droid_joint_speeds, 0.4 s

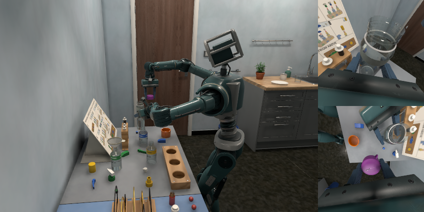R joints 111 0 -99 62 -67 91 -70, 505 42 287, 0 1 -100, 76 65 1, 49. L joints 81 58 -98 119 22 -35 67, 538 137 180, 76 -44 -48, -50 -86 1, 54. Torso joints 449. Base. Camera -165 1419 753, 38 -87 -33, -92 -40 1

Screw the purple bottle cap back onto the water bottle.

[0.00, 0.00, 0.00, 0.00, 0.00, 0.00, 0.00, 0.64, -0.36, -0.45, 0.09, -0.03, -0.48, -0.39, 0.32, 0.59, 0.000, 0.000, 0.000, 0.000]
